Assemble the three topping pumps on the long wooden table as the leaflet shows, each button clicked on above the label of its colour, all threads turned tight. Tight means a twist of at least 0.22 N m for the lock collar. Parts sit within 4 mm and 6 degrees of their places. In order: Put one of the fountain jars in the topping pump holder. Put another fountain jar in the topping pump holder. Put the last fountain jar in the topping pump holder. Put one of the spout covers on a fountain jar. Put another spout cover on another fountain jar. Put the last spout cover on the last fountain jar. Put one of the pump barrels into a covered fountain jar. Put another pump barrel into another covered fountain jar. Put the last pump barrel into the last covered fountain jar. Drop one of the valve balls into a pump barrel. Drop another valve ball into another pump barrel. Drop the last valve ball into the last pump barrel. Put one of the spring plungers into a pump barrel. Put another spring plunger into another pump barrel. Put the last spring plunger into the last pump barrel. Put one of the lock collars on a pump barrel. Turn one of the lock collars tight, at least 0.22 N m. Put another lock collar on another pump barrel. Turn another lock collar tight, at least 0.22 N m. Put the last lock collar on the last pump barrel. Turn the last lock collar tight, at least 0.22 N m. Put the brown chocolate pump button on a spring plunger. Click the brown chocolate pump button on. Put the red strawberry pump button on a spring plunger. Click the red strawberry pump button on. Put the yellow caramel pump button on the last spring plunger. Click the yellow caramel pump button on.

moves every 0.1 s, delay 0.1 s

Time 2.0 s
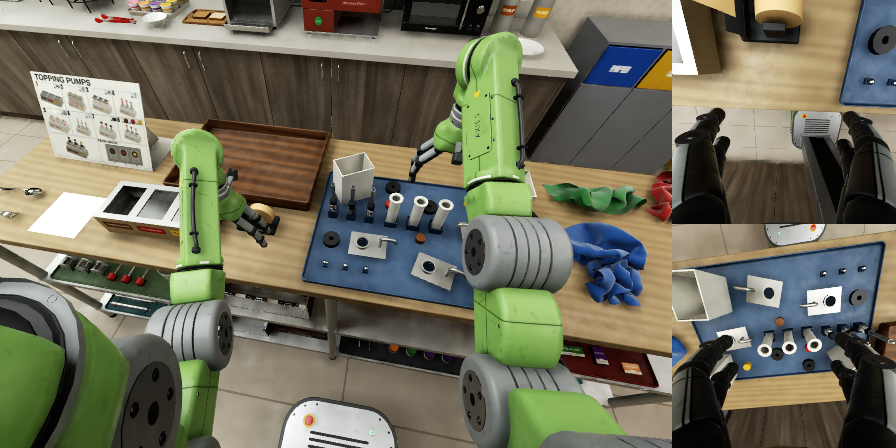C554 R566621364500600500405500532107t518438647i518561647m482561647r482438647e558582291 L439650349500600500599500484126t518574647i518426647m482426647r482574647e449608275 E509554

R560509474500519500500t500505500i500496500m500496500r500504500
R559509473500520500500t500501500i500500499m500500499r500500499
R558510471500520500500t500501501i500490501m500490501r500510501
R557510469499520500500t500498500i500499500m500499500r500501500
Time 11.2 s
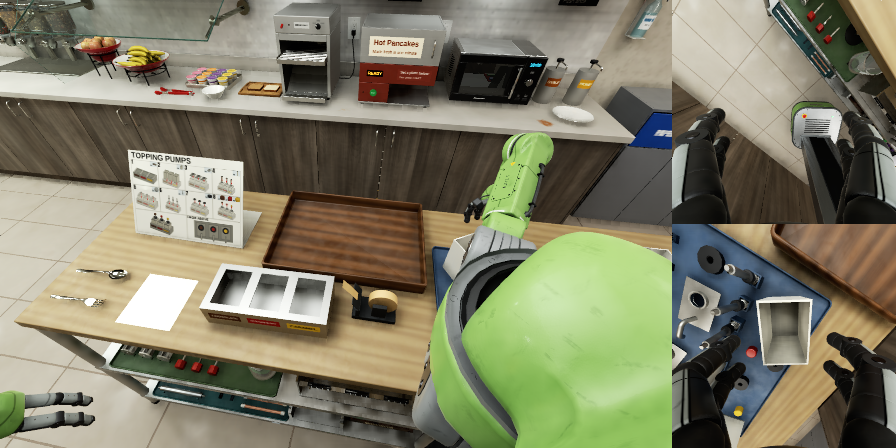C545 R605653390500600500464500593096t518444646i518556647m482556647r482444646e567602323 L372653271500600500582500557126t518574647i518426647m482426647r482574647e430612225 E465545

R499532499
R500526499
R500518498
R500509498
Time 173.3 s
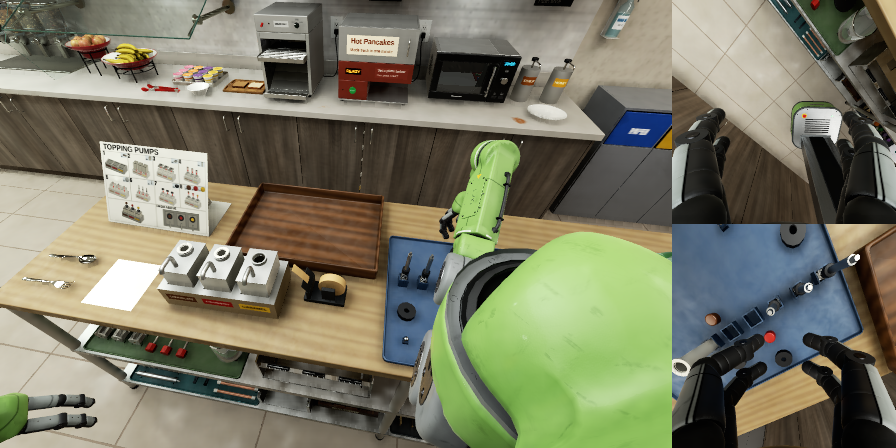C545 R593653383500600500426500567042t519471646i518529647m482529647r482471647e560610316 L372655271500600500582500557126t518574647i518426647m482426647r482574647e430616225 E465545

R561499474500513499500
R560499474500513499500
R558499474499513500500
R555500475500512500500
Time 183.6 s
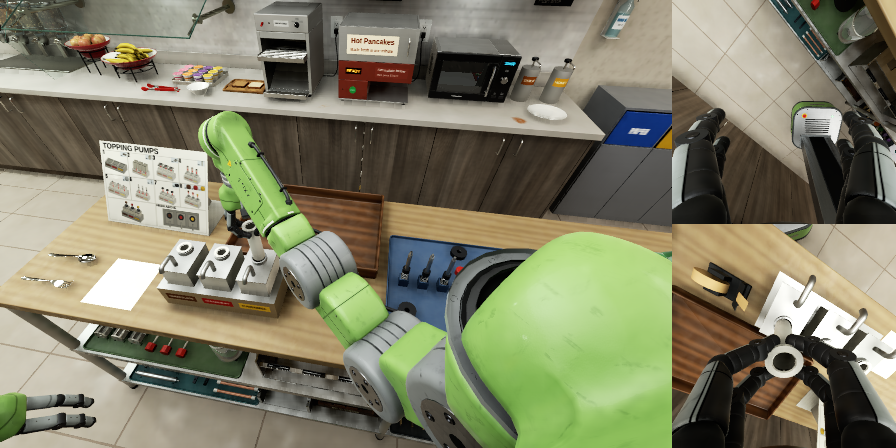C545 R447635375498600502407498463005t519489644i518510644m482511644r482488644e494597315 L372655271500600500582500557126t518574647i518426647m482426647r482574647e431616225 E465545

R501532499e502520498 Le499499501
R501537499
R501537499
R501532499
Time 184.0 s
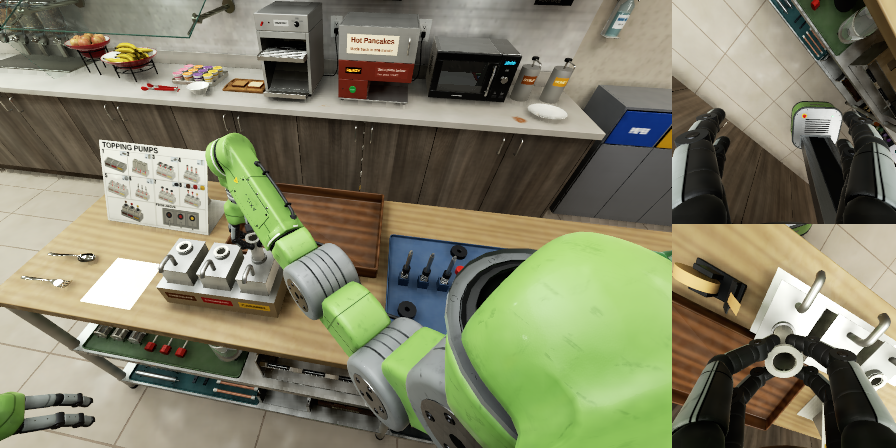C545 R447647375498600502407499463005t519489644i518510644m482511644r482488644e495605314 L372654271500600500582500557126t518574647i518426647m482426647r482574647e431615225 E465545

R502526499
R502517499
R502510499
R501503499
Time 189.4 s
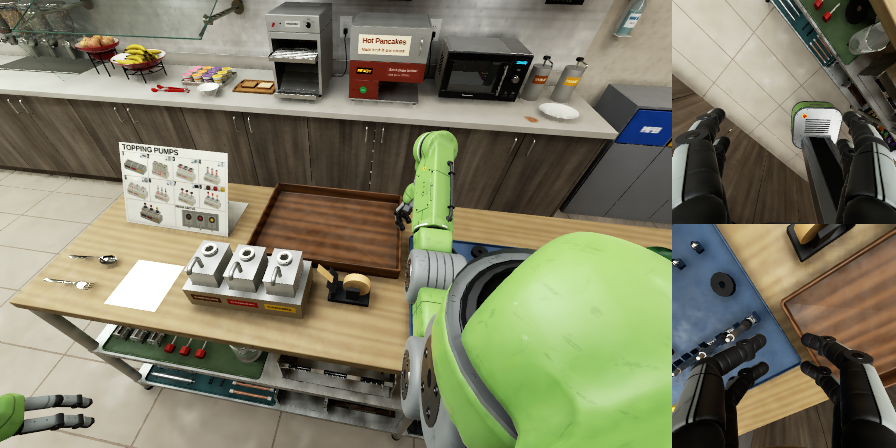C545 R556652394500600500423500564038t519473646i518527647m482527646r482473647e539609321 L371655271500600500582500557126t518574647i518426647m482426647r482574647e425616226 E465545

B541555499
B539553500
B536548500
B531542500
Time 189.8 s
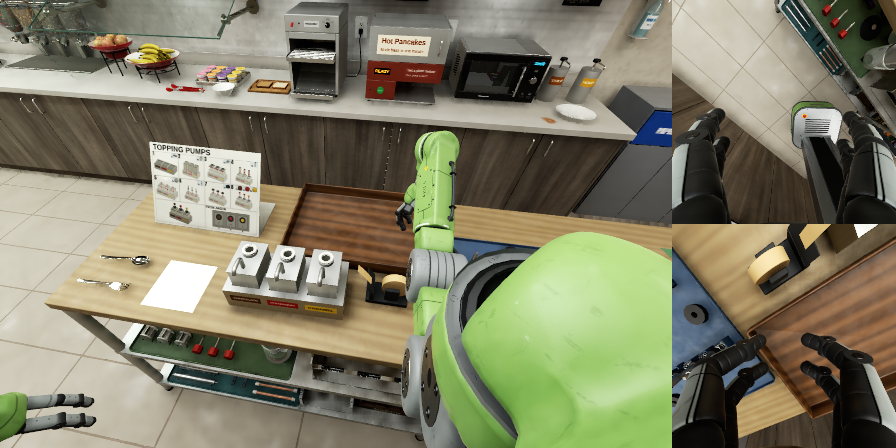C545 R557652394500600500423500564038t519473646i518527647m482527646r482473647e541609321 L372655271500600500582500557126t518574647i518426647m482426647r482574647e428616225 E465545

B526535499
B519527499
B512516500
hold
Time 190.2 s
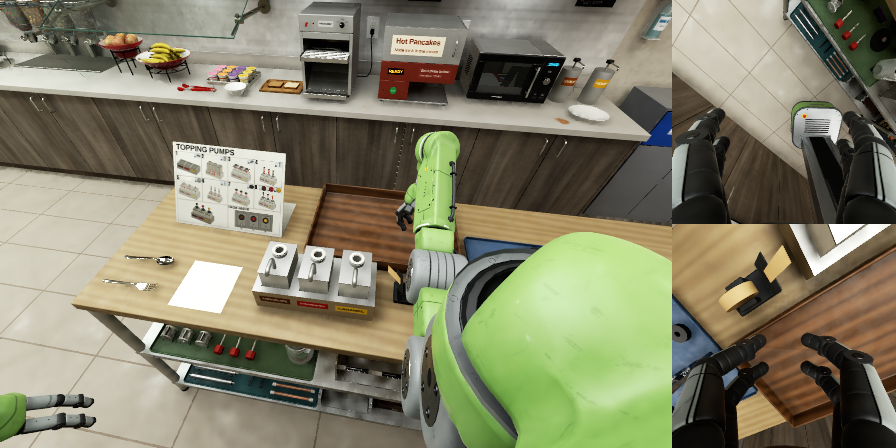C545 R558651394501600500423501564038t519473646i518527647m482527646r482473647e545609320 L373655270500600500582500557126t518574647i518426647m482426647r482574647e432616225 E465545

hold
hold
hold
hold
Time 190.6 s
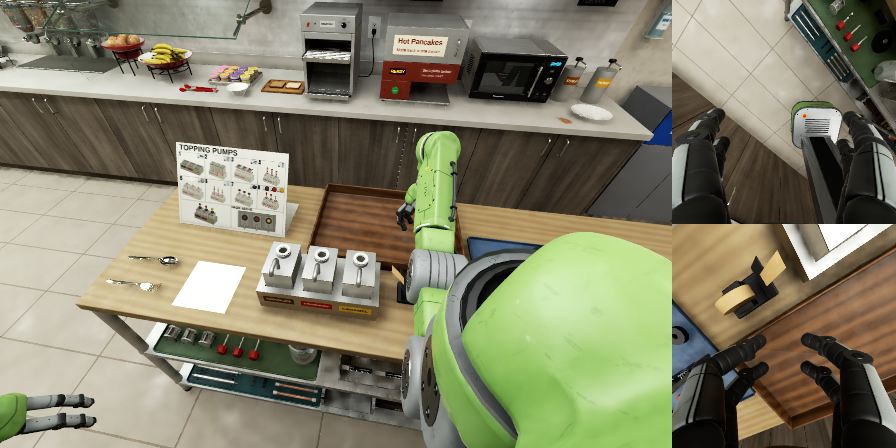C545 R557652394500600500423500564038t519473646i518527647m482527646r482473647e543609321 L372654270499600500582500557126t518574647i518426647m482426647r482574647e429616225 E465545

hold
hold
hold
hold
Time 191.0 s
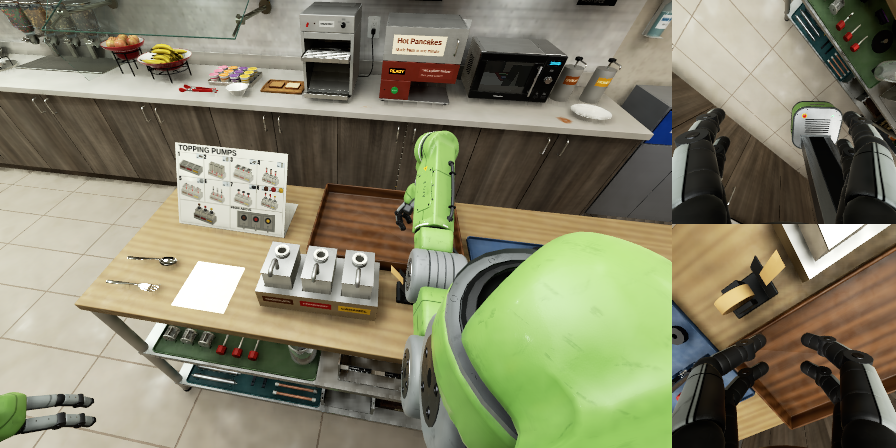C545 R557652394500600500423500564038t519473646i518527647m482527646r482473647e544609321 L372655271500600500582500557126t518574647i518426647m482426647r482574647e431616225 E465545

hold
R513499489500504500500i500499500r500501500
R525499478500509500500t500504500i500495500m500496500r500505500
R538499467500513500500
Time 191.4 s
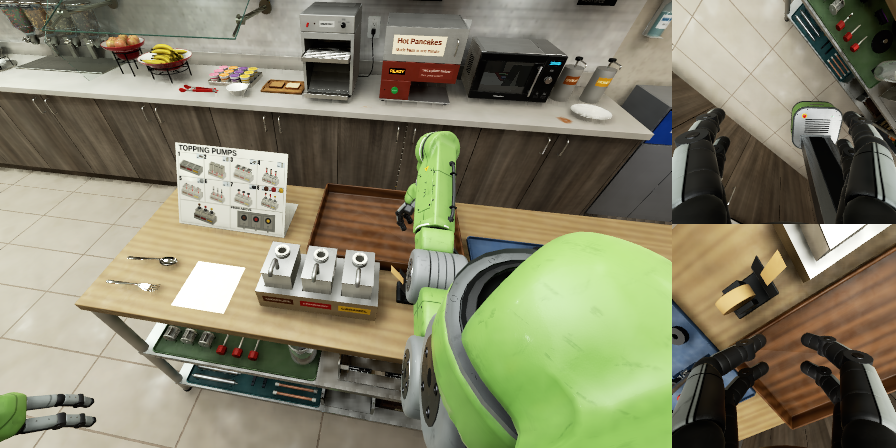C545 R560652391500600500425500566038t519473646i518527647m482527646r482473646e545610317 L372654271500600500582500557126t518574647i518426647m482426647r482574647e430616225 E465545

R546499460500516500500t500504500i500496500m500496500r500504500e516504473 Le499501501
R551499457500518500500t500501500i500496499r500503499
R554499455500519500500t500506498i500490497m500491497r500509497
R554500456499519500500t500501500i500498499m500498500r500502500
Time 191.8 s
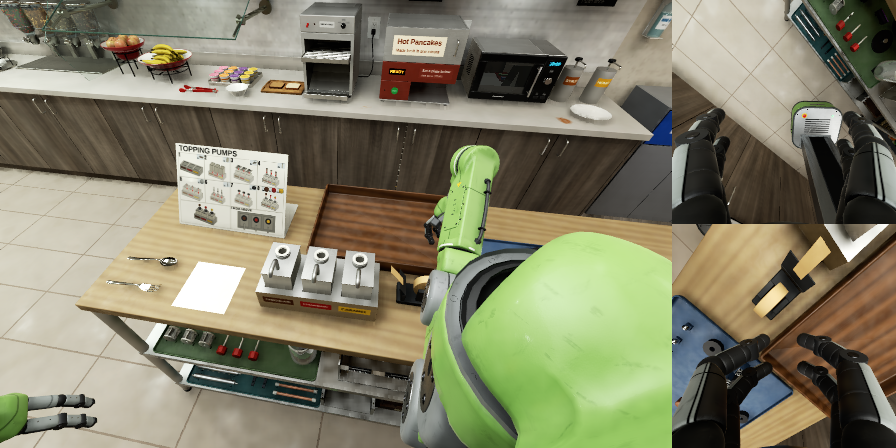C545 R579653376500600501442499582028t519478646i518521646m482523646r482479646e552613306 L372655271500600500582500557126t518574647i518426647m482426647r482574647e430617226 E465545

R553500457499520500500t500505499i500493498m500493498r500507498
R553500457499521500500t500498502i500505502m500503502r500496502
R552499456499521499500t500498501
R553499455499521499500
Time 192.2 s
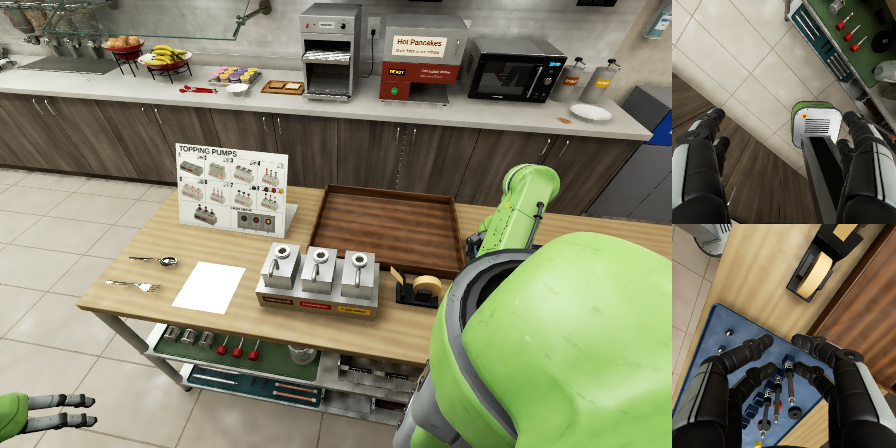C545 R601653359499600501467499595022t519480646i518518646m482519646r482482646e559615298 L372655271500600500582500557126t518574647i518426647m482426647r482574647e429617226 E465545

R553499455499521500500
R553499455500521500500
R552501457500520499500
R549512459499519499500
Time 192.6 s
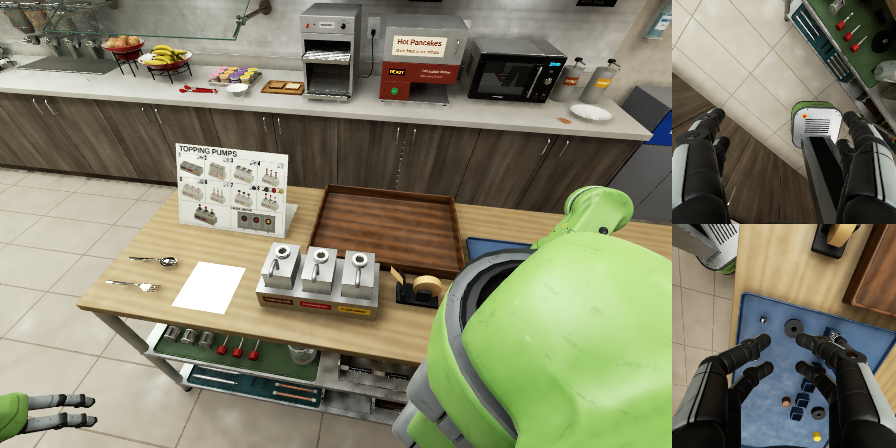C545 R622653341499600501497499600027t519478647i518521647m482521647r482479647e568615293 L372655271500600500582500557126t518574647i518426647m482426647r482574647e429617226 E465545

R543524464499517499500
R528541476500511499500
R513551488500505499500
R502547496
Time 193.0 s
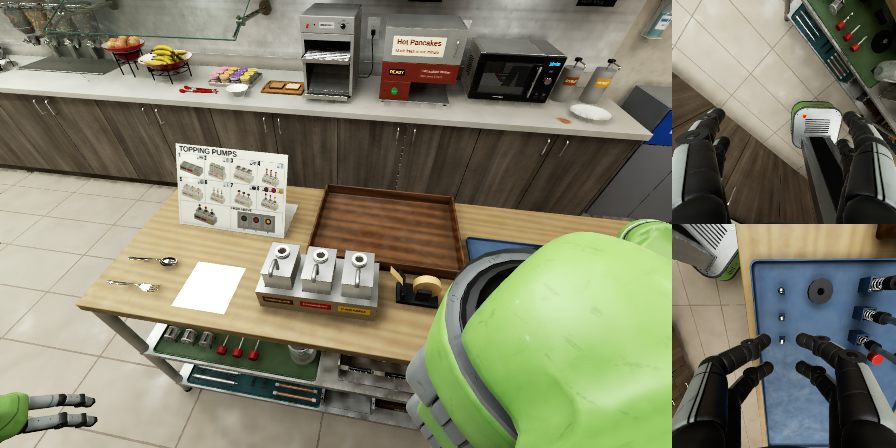C545 R637665329499600500517500599027t519478647i518521647m482521647r482479647e574623290 L372655271500600500582500557126t518574647i518426647m482426647r482574647e429617226 E465545

R499535499
R499521500
R499513500
R499505499
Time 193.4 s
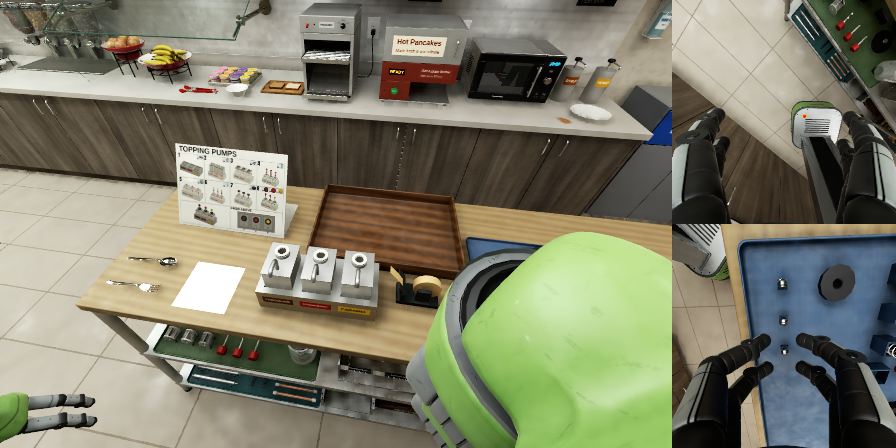C545 R638678329500600499517501599027t519478647i518521647m482521647r482479647e573628289 L372655271500600500582500557126t518574647i518426647m482426647r482574647e429617226 E465545

hold
hold
hold
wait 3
R498499499
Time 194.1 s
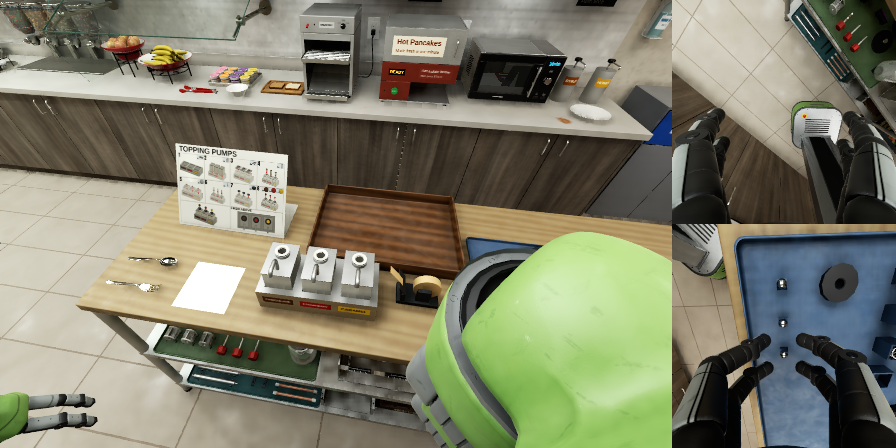C545 R637679329500600500517500599027t519478647i518521647m482521647r482479647e573628289 L372655271500600500582500557126t518574647i518426647m482426647r482574647e429617226 E465545

R497499499
hold
hold
hold
R499511498e499510499
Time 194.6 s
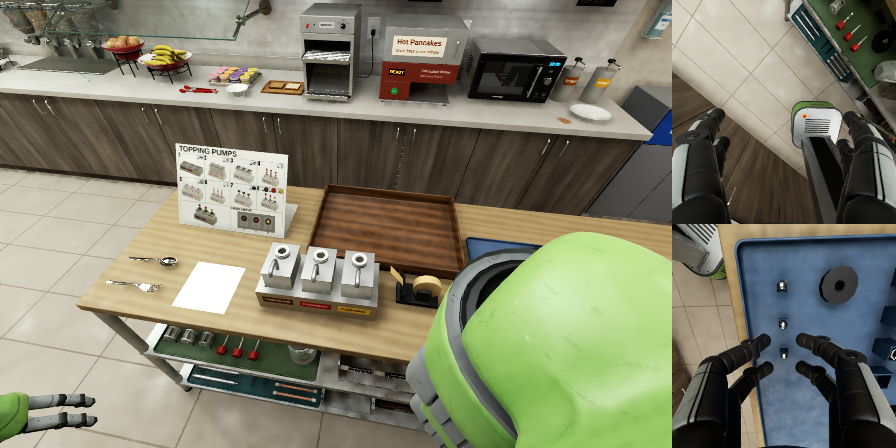C545 R637679329500600500517500599027t519478647i518521647m482521647r482479647e572629289 L372655271500600500582500557126t518574647i518426647m482426647r482574647e429617226 E465545

R499524497501501500500
R499532497
R500530499
R499526499
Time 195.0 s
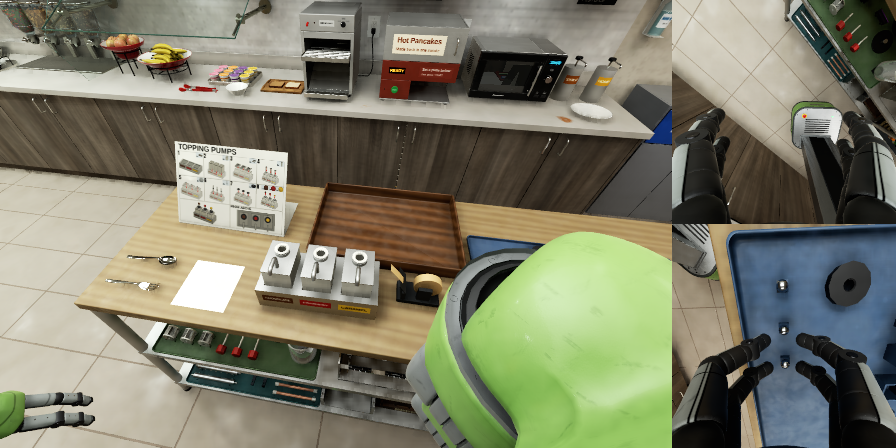C545 R637687328500600500518500598027t519478647i518521647m482521647r482479647e571632288 L372653271500600500582500557126t518574647i518426647m482426647r482574647e429616226 E465545

R499518499
R500510499
R499506498
R499502498
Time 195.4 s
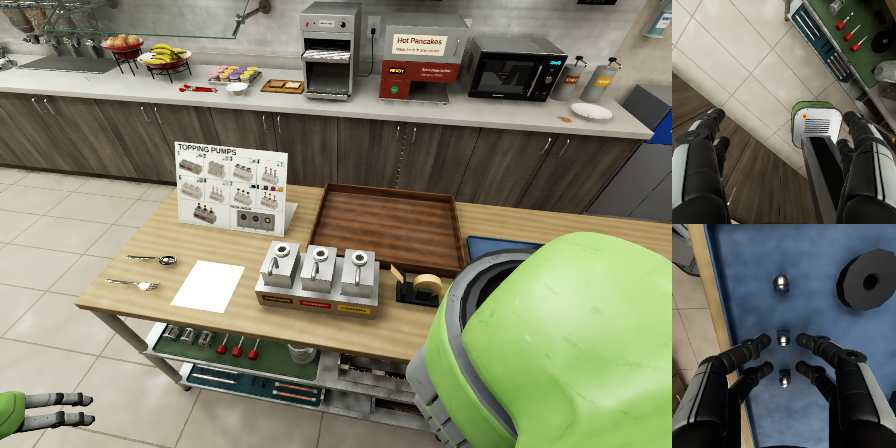C545 R637694329500600500518500598027t519478647i518521647m482521647r482479647e571633288 L372653271500600500582500557126t518574647i518426647m482426647r482574647e429616226 E465545

hold
hold
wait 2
R501499499
R502499499
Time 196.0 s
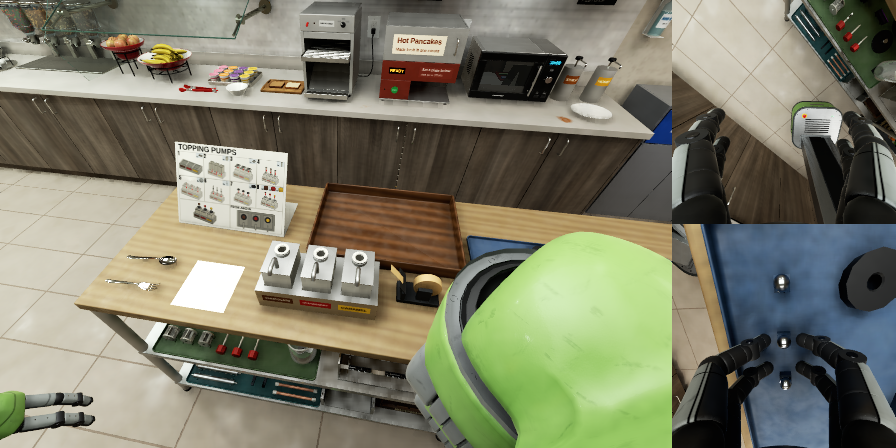C545 R637695328500600500518500598027t519478647i518521647m482521647r482479647e571633288 L372653271500600500582500557126t518574647i518426647m482426647r482574647e429616226 E465545

hold
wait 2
Rt500505500i500494500m500495500r500505500
hold
Rt500505500i500494500m500494500r500506500
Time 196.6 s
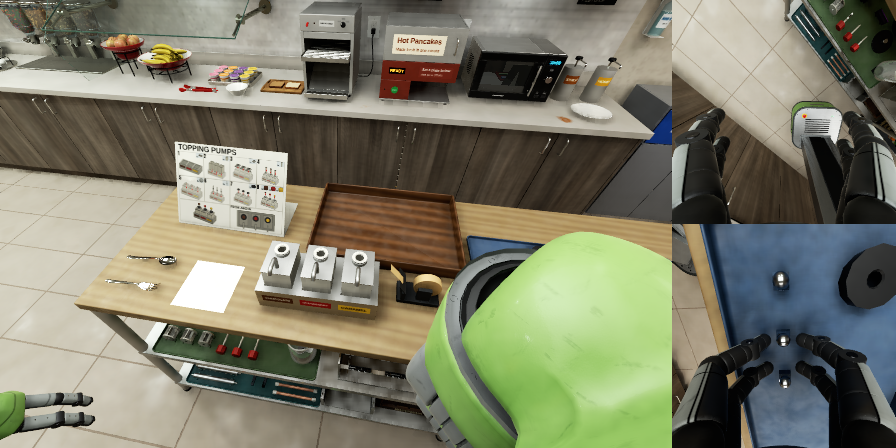C545 R637695328500600500518500598023t519481647i518519647m482520647r482481647e571633288 L372653271500600500582500557126t518574647i518426647m482426647r482574647e429616226 E465545

Rt500505500i500494500m500494500r500506500
Rt500505500m500495500
Rt500506498i500490496m500491496r500509496
Rt500514493i500479489m500480490r500519490
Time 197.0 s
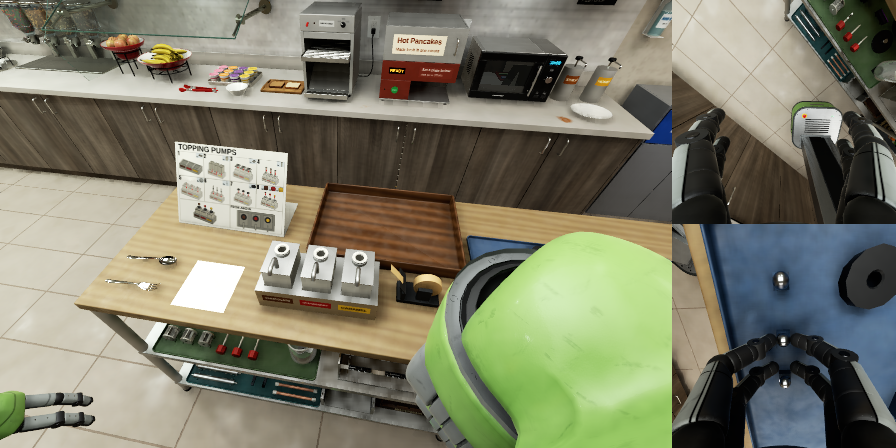C545 R637695328500600500518500598013t519485647i518514647m482513647r482487647e571633288 L372654271500600500582500557126t518574647i518426647m482426647r482574647e429616226 E465545

Rt500517491i500474486m500478488r500522488
Rt500515493i500478489m500486493r500514493
Rt500515493m500486493r500514493
R500491499t500516493i500477489r500515493
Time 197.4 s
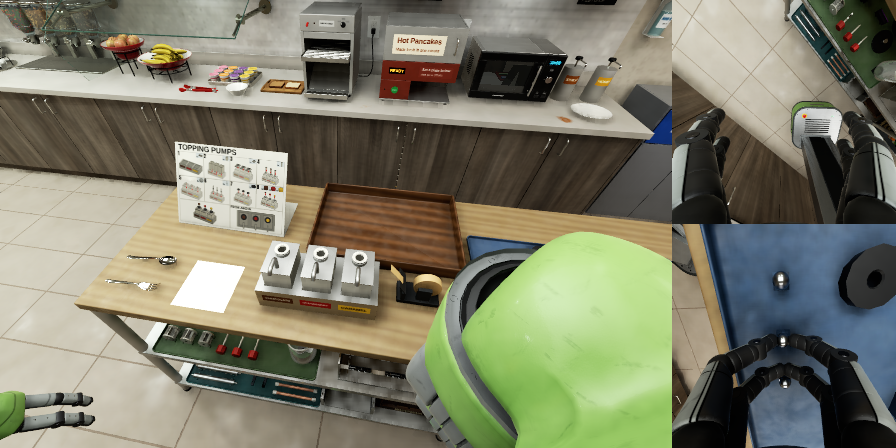C545 R637695328500600500518500598010t519486646i518513646m482505643r482495643e571633288 L372653271500600500582500557126t518574647i518426647m482426647r482574647e429616226 E465545

R500478499
R500461499
R500447498
R500437499t499515493i500478490m500486493r500513493
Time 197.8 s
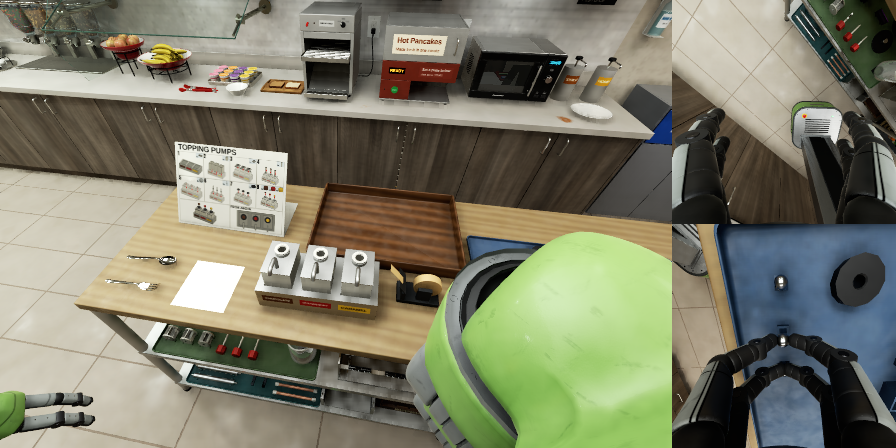C545 R637684328500600501518499598010t519486646i518513646m482506643r482495643e572630288 L372653271500600500582500557126t518574647i518426647m482426647r482574647e429616226 E465545

R500434499
R498432502499499501500t500514494i500479491m500487494r500513494
R494433506499497501500r500512494
R485441516499493501500
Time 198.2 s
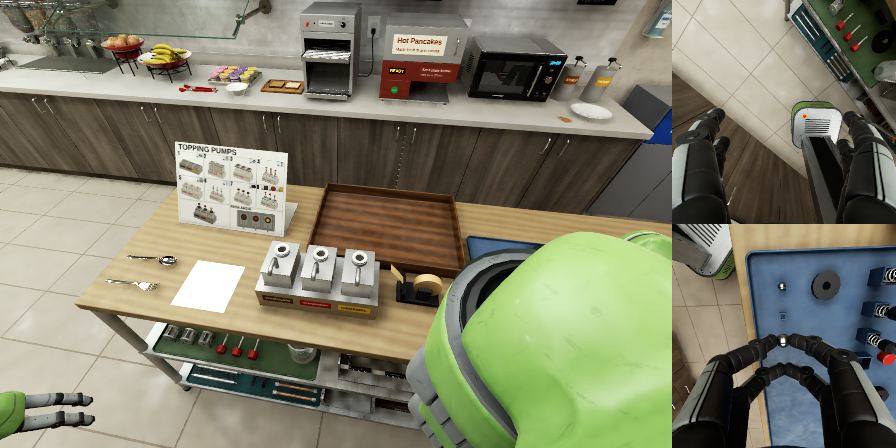C545 R636658329501600500517499599010t518486646i518513646m482506643r482495643e574617291 L372653271500600500582500557126t518574647i518426647m482426647r482574647e429616226 E465545

R473455529500489501500i500480491m500488494
R462471540500485501500
R456486545499482500500t500513495i500481492m500489495r500511495
R453496545499481500500
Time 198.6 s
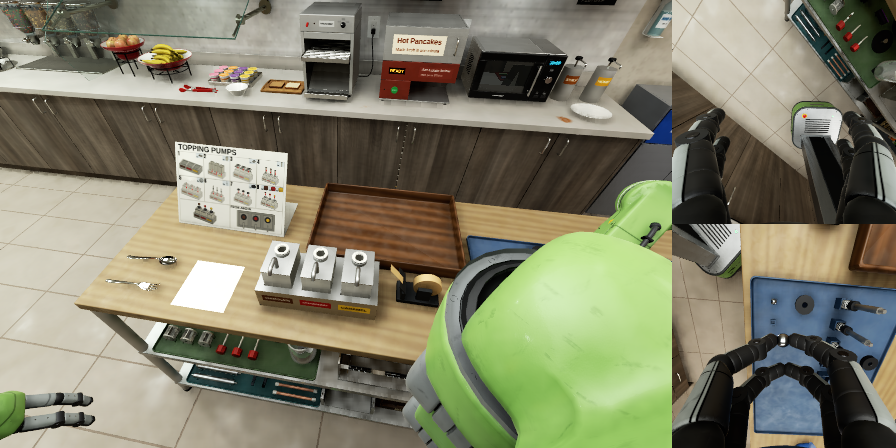C545 R625641342500600500500500600010t519486646i518513646m482506643r482495643e569607297 L372653271500600500582500557126t518574647i518426647m482426647r482574647e429616226 E465545

R450499544500480501500i500482492r500510495
R448499541501480501500m500490495
R446499538501480501500t500511495i500483493m500491496r500509496
R444499535501481500500i500484494m500492497r500508497
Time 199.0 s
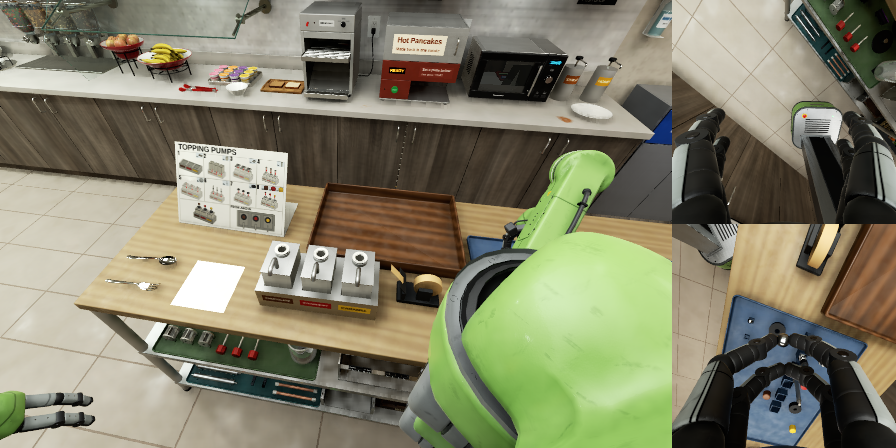C545 R604641360500600499472501596011t519486646i518513646m482506643r482495643e560606303 L372654271500600500582500557126t518574647i518426647m482426647r482574647e429616226 E465545

R443498532500481500500t500510496i500485494m500493497r500507497
R440499528500481501500
R438499525501481501500i500486494m500493497r500506497
R437499522501481501500t500509496m500494497
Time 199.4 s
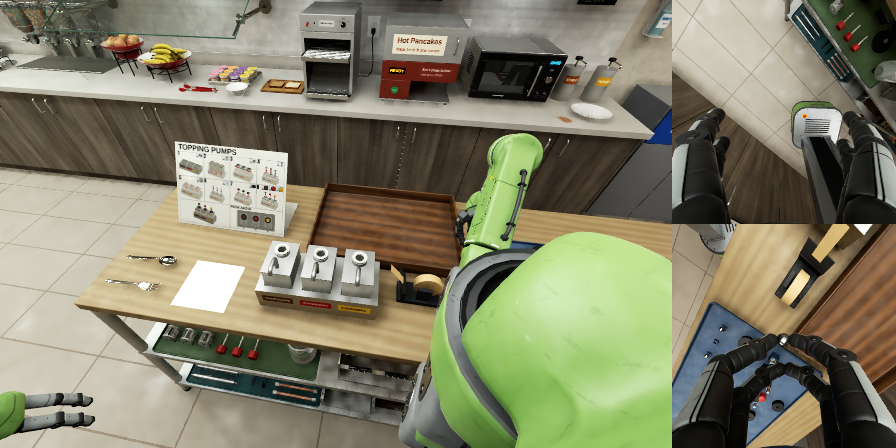C545 R581641374501600499447501585011t519486646i518513647m482506644r482494644e551606308 L372654271500600500582500557126t518574647i518426647m482426647r482574647e429616226 E465545

R436499518500480501500
R435499514500480501500i500487495r500505498
R434499510500481501500
R434499506501481501500t500510496i500486494r500506497
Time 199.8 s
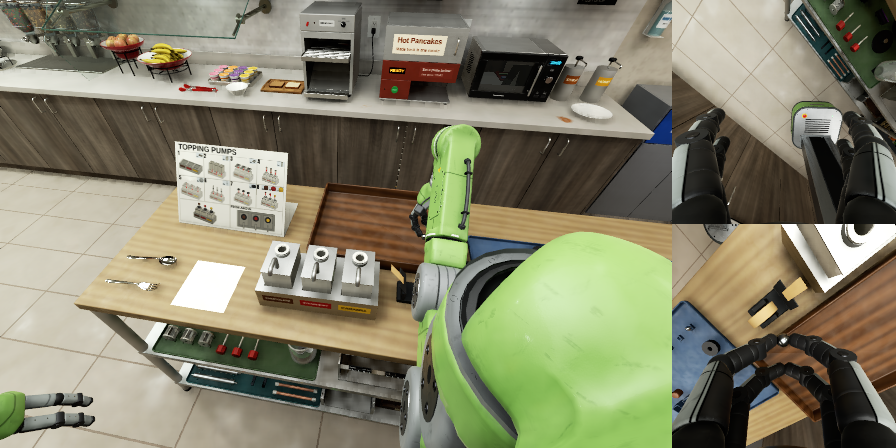C545 R554641381501600499426501567011t519486646i518513647m482506644r482494644e540606311 L372654271500600500582500557126t518574647i518426647m482426647r482574647e430616225 E465545

R433499503501480501500
R434499499500480500500
R434498495500481500500
R433499493500481501500
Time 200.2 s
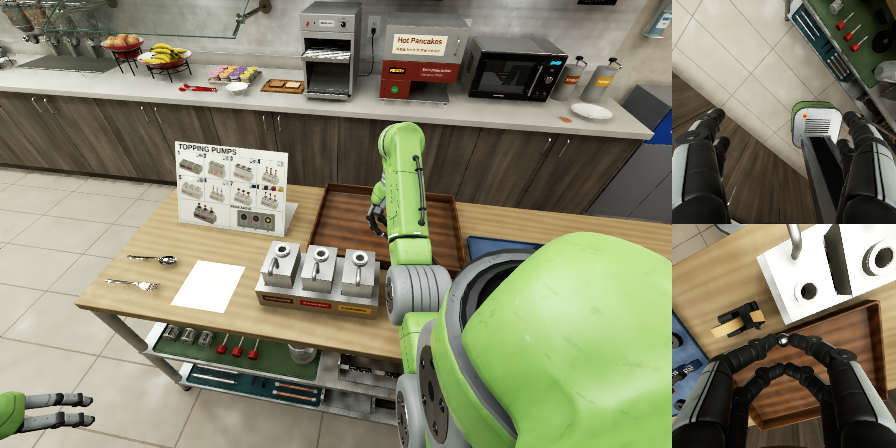C545 R527641383501600500410501544011t519486646i518513647m482506644r482494644e529606311 L372654271500600500582500557126t518574647i518426647m482426647r482574647e430616225 E465545

R434499492500481501500
R434499494500482501500
R434499498500483501500
R434499503500484501500
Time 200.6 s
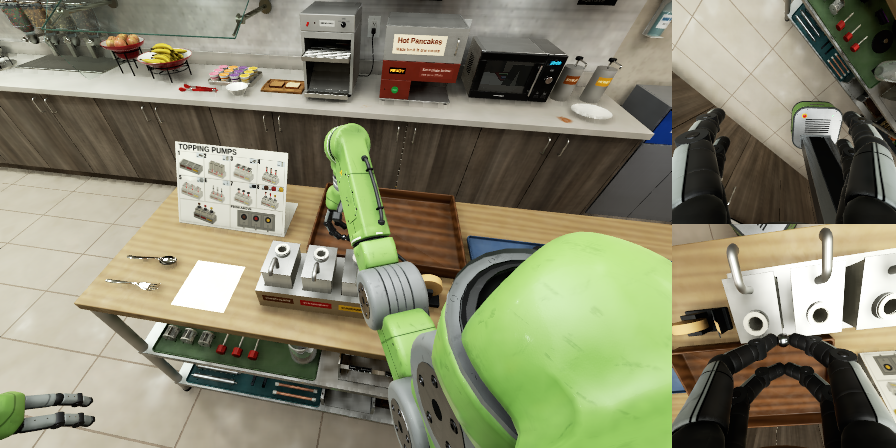C545 R499641381501600500402501519011t519486646i518513647m482506644r482494644e518606312 L372654271500600500582500557126t518574647i518426647m482426647r482574647e430616226 E465545

R434499506500484501500
R437501508501485501500
R440503508501486501500
R453508506501489501500
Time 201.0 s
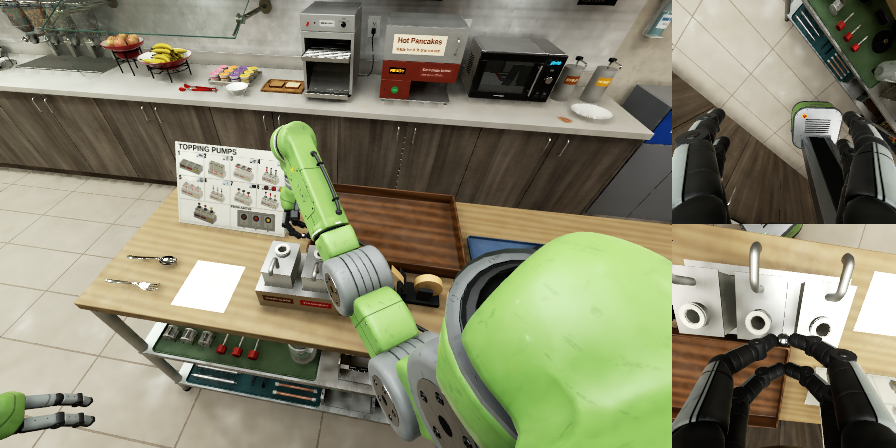C545 R473642383501600499400501496011t519486646i518513647m482506644r482494644e504604320 L372654271500600500582500557126t518574647i518426647m482426647r482574647e430616225 E465545

R472513503501494502500
R489515501501498502500
R499511500
R502506499501500501500
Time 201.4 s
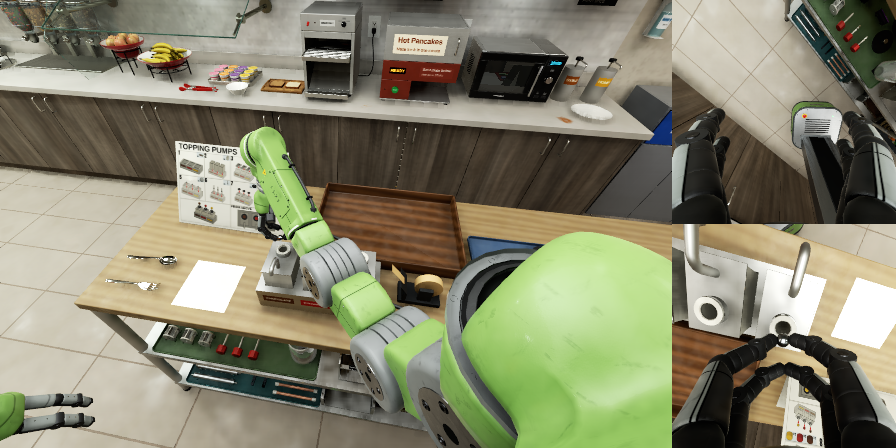C545 R462647385501600499401501488011t519486646i518513647m482506644r482494644e500606321 L373654270500600500582500557126t518574647i518426647m482426647r482574647e431616225 E465545

hold
Re502476497
R501500500
hold
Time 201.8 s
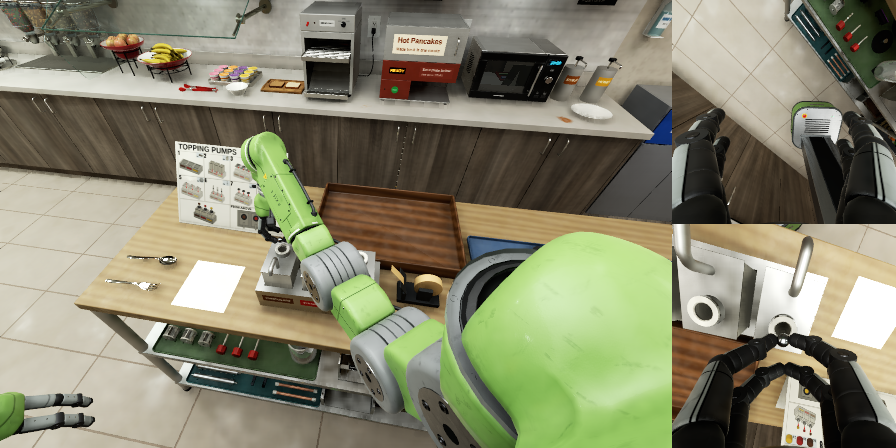C545 R462649385500600500401500488011t519486646i518513647m482506644r482494644e500607321 L372654271500600500582500557126t518574647i518426647m482426647r482574647e430616225 E465545

hold
hold
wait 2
R502499498
R503499498
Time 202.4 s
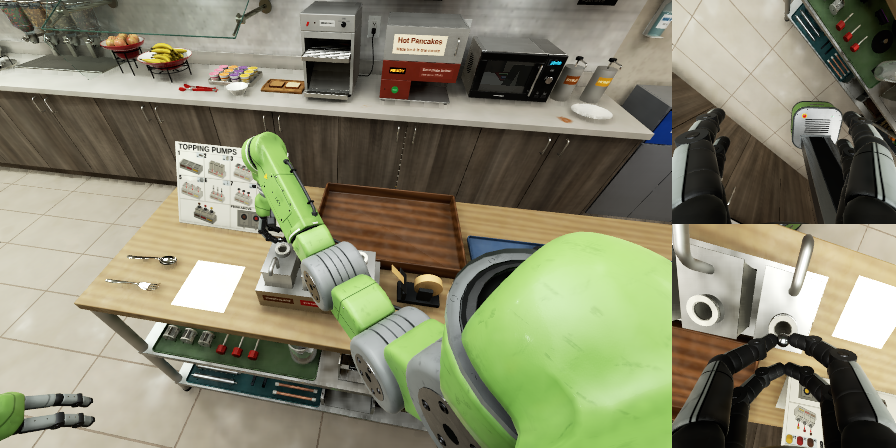C545 R462649385500600500401500488011t519486646i518513647m482506644r482494644e500607321 L372654271500600500582500557126t518574647i518426647m482426647r482574647e430616225 E465545

Re502475497
hold
hold
R501505499
R501511499
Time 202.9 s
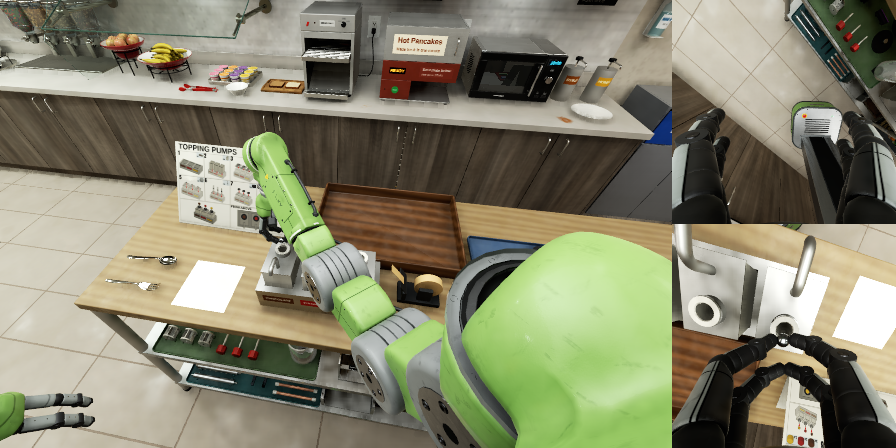C545 R462649385500600500401500488011t519486646i518513647m482506644r482494644e500608321 L372654271500600500582500557126t518574647i518426647m482426647r482574647e430616225 E465545

R501514500
R500512500
R501508499
R501505498
